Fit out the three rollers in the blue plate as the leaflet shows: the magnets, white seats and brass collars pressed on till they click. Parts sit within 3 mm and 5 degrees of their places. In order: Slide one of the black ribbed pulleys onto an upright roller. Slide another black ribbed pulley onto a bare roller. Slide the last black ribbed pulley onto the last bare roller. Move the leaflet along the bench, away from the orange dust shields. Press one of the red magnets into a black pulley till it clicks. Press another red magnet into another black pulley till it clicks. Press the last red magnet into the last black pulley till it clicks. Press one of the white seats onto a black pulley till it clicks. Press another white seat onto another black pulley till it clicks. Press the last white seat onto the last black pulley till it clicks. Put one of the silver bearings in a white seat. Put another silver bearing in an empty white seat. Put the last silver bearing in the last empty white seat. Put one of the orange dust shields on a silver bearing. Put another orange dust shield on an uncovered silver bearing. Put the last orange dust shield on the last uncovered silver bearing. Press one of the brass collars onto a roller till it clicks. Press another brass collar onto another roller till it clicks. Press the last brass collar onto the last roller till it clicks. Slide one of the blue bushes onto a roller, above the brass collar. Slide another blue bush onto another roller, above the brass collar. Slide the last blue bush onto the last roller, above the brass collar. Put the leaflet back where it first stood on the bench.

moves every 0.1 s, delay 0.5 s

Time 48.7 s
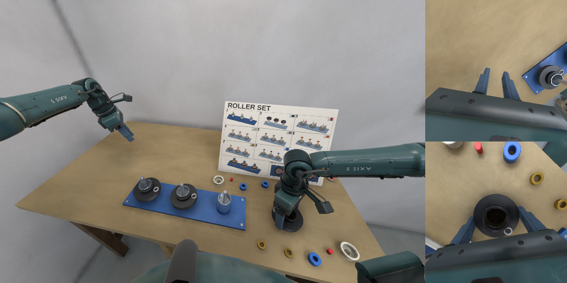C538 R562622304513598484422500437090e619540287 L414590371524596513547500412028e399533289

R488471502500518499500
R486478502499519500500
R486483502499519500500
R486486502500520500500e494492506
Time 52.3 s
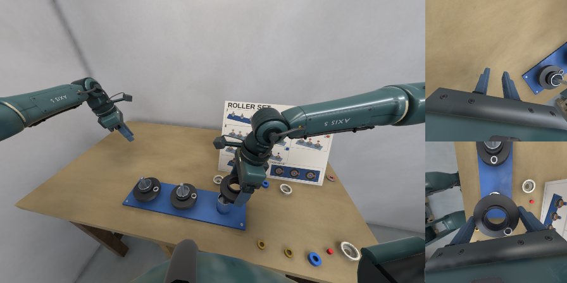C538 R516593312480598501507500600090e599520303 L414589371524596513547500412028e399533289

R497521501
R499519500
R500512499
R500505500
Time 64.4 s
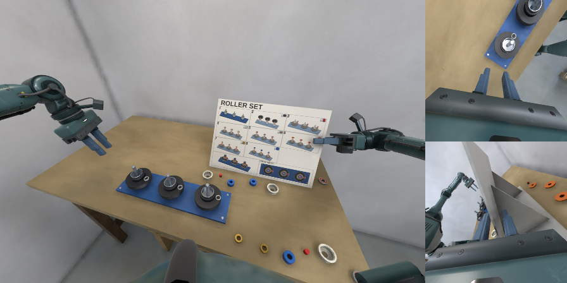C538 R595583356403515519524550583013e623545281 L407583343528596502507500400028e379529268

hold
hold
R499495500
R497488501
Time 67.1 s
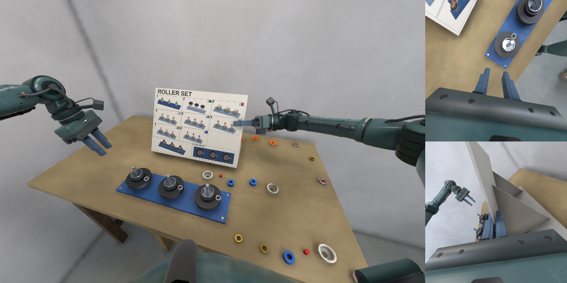C538 R518576378403516519525550583003e601543305 L407583343528596502507500400028e379529268

R456499512
R460502510
R467505508e466506509
R478509506e474509506
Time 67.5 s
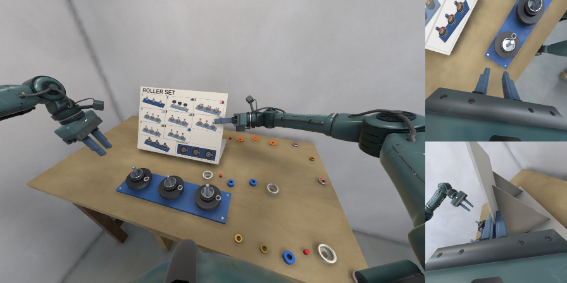C538 R499576383403516519525550583003e587545313 L407583343528596502507500400028e379529268

R487514504
R495514501
R498509500
R500504500
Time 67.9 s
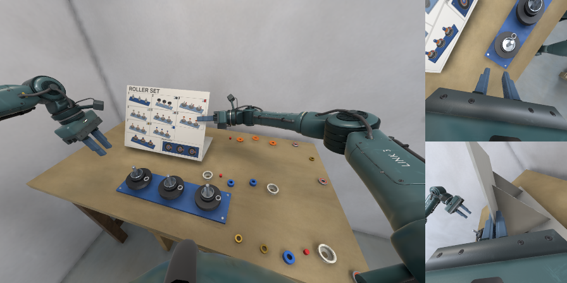C538 R481577388403516519525550583003e572547318 L407583343528596502507500400028e379529268

R500502500
hold
hold
R500501500499500500533
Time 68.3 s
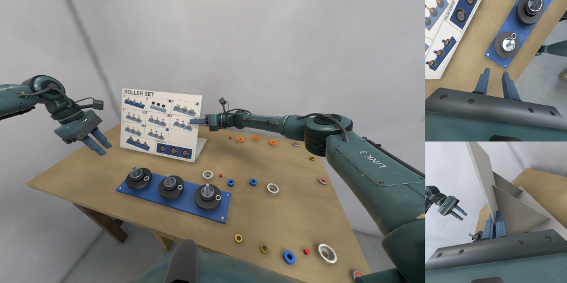C538 R476582390403515519524550583003e567551319 L407583343528596502507500400028e379529268

hold
hold
hold
hold
hold
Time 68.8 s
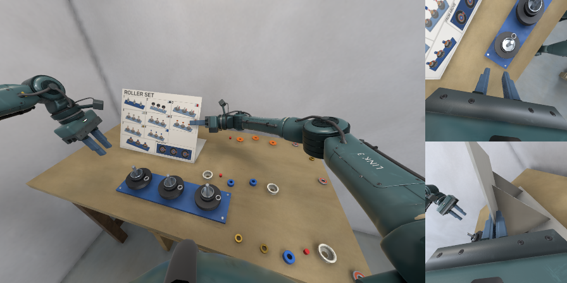C538 R476582390403515519524549584003e567551319 L407583343528596502507500400028e379529269

hold
hold
R506499499
R515498497
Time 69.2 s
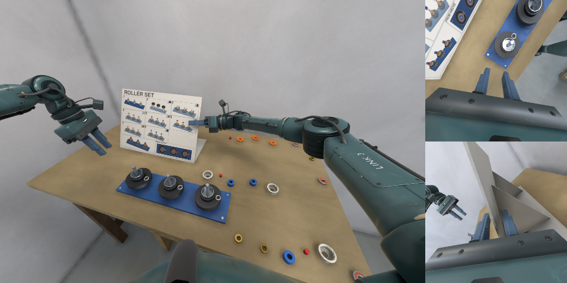C538 R476583390403515519524550583036e567551319 L407583343528596502507500400028e379529269

R528495495
R536493493500499499500
R535489492501498496500
R528486491502496493492
R517487490502494488500
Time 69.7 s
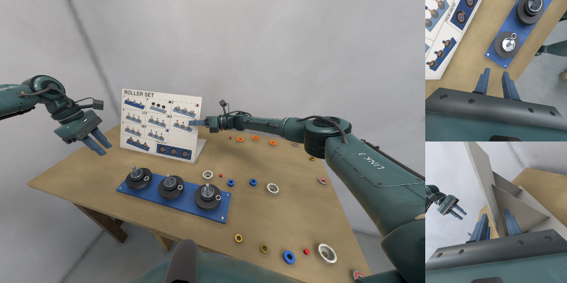C538 R479582389403515519524550583036e570551318 L407583343528596502507500400028e379529268

R510491489502492485500
R506495488503492483500e497467499
R506498488503493483500e495466498
R507500487503493483500e495469497
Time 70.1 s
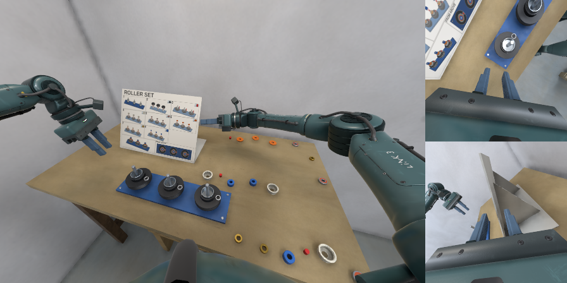C538 R492578386403520517525548584033e582545316 L407583343528596502507500400028e379529268

R507501485503493482500e497474496
R508503484503494482500e499477495
R507503483503495482500e500478494
R508505481502495482500e500479493
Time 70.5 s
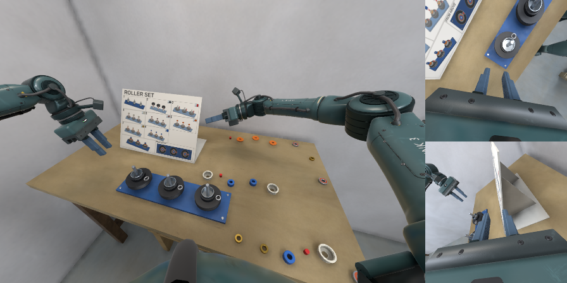C538 R496576381409541509526539588028e582531315 L407583343528596502507500400028e379529268

R508506480502496482500e499479493
R509509479503496482500e498480493
R509511478503496482500e497480493
R509515476502497482500e497484494
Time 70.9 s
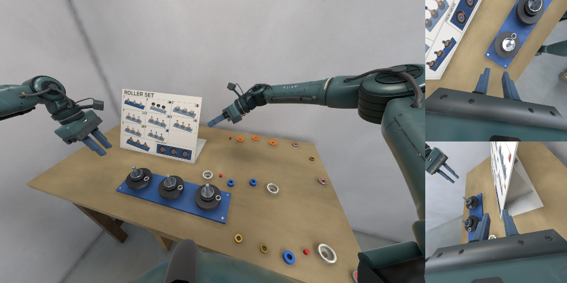C538 R499577374422562504527528592028e582521313 L407583343528596502507500400028e379529269

R510518475502497482500e497488496
R510524474502498482500e496492498
R511530473502498482500e494495500
R510539474502499483500e493504504
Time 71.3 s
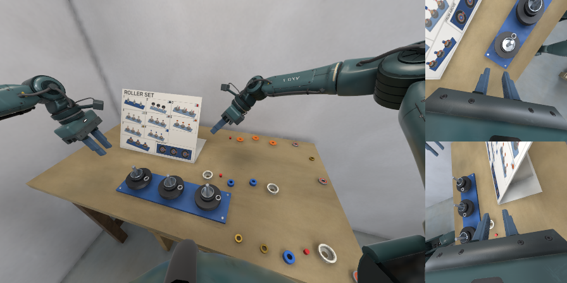C538 R503580366440580502527518595028e581513310 L407583343528596502507500400028e379529268

R509545477502499485500e494513508
R506545483501499489500e496522511
R504540489501500494500e498525511
R502534494501500497500e500525509
